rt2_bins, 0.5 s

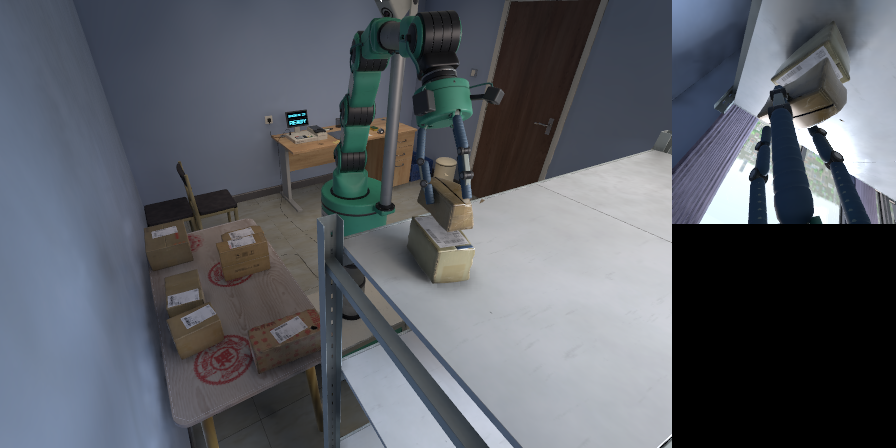R 374 900 902, 16 53 -84, -25 -80 -55, 70. Camera 843 1281 1190, -42 -73 -53, -87 50 0

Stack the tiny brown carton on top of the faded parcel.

0 128 129 104 127 128 128 118
